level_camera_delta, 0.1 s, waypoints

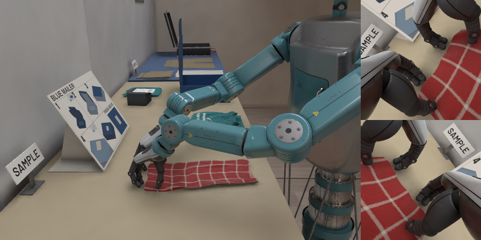R -102 487 917, 0 100 0, -95 0 -31, 43, tips 15 18 124, 21 76 126, 4 76 125. L -105 488 804, 0 100 0, 93 0 -38, 43, tips 15 -17 124, 21 -76 125, 4 -75 125. Base. Camera 503, -1 34 94, 100 2 0

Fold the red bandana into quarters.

R500507499500500500499t500501500i500500500m500500500 L499506500500500500499t500500500i500500500m500500500 B500500499
